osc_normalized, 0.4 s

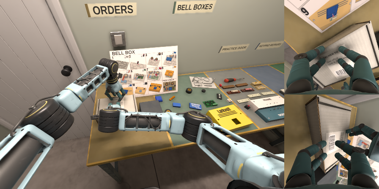R 496 61 969, 69 1 -72, 72 0 69, 20, tips 18 -20 132, 19 16 131, -19 16 131, -19 -20 131. L 610 61 952, 3 0 -100, -53 -85 -1, 33, tips 19 24 131, 19 -25 131, -19 -24 131, -19 25 131. Base. Head -10 46. Camera 132 -13 1453, 69 -12 -72, -17 -99 0

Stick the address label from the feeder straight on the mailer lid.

[-0.157, -0.001, -0.249, 0.006, -0.353, -0.001, 1.00, 0.000, 0.060, -0.024, 0.000, -0.078, -0.032, 0.000, -0.078, -0.032, 0.000, 0.079, -0.030, -0.025, -0.003, 0.002, 0.003, 0.001, 0.019, 0.42, 0.000, 0.000, 0.000, 0.000, 0.000, 0.000, 0.000, 0.000, 0.000, 0.000, 0.000, 0.000, 0.000, 0.000, 0.000, 0.000, 0.000]
